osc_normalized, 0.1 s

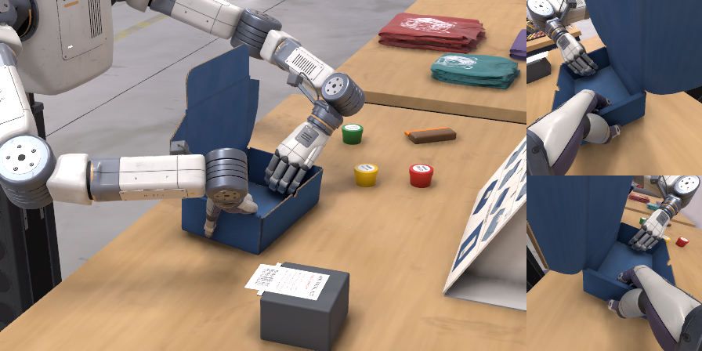R 490 -173 831, -42 4 -91, 9 100 1, 11, tips 14 40 124, 21 64 124, 4 69 125, -12 65 121, -28 67 109. L 515 77 832, -42 7 -90, 14 99 1, 8, tips 13 -39 124, 21 -61 125, 4 -64 124, -12 -63 121, -28 -64 109. Base. Camera 1137 -1439 1571, -36 84 -41, 92 39 0

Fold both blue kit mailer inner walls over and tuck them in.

[0.000, 0.000, 0.000, 0.000, 0.000, 0.000, 1.00, 0.001, 0.006, 0.003, 0.000, -0.007, 0.000, 0.000, -0.006, 0.000, 0.000, 0.000, 0.000, 0.002, -0.011, 0.001, 0.000, 0.000, 0.000, 0.000, 0.000, 0.000, 0.99, 0.000, 0.000, 0.000, 0.001, 0.011, 0.001, 0.001, 0.010, -0.002, 0.000, 0.000, 0.000, 0.000, 0.000, 0.000, 0.000, 0.000, 0.000]
